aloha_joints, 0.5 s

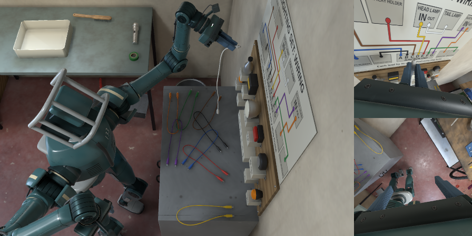R joints 160 49 -118 101 -42 110 -131, 323 -252 1340, 0 0 -100, 0 -100 0, 110. L joints 109 61 -27 83 61 -108 6, 429 502 1502, 90 8 -43, 9 -100 -2, 11. Torso joints 453. Base. Camera 671 -365 2421, -26 46 -85, 88 47 -1
[1.907, 1.072, -0.472, 1.440, 1.072, -1.886, 0.101, 0.10, 2.800, 0.856, -2.061, 1.757, -0.737, 1.926, -2.285, 1.00, 0.453, 0.000, 0.000, 0.000]

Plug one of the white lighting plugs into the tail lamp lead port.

[1.907, 1.072, -0.471, 1.440, 1.072, -1.886, 0.101, 0.00, 2.800, 0.856, -2.060, 1.758, -0.737, 1.925, -2.285, 1.00, 0.454, 0.000, 0.000, 0.000]
